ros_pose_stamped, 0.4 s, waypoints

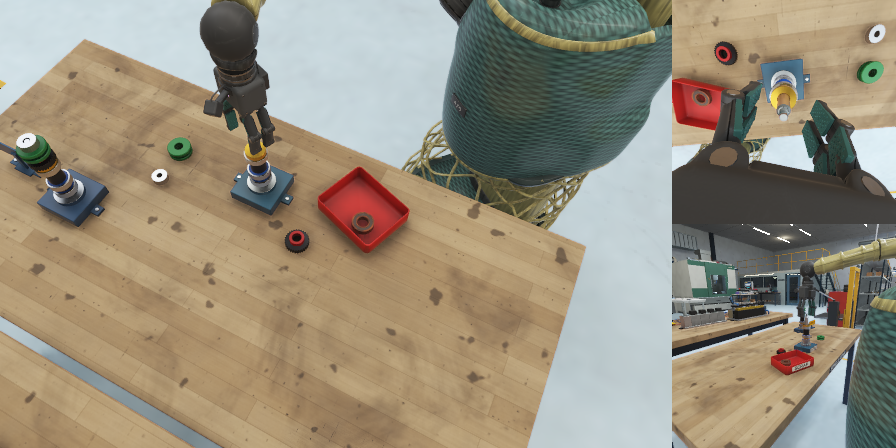R 702 1 212, 1 0 -100, 28 -96 0, 65. Camera 805 639 966, -20 -44 -87, -92 39 1
pose: {position: {x: 0.7025, y: 0.0011, z: 0.2116}, orientation: {x: -0.990, y: -0.144, z: -0.003, w: 0.000}}
gripper: {position: 0.0655}

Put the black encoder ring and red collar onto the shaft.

pose: {position: {x: 0.6959, y: 0.0452, z: 0.2631}, orientation: {x: -0.990, y: -0.144, z: -0.002, w: 0.000}}
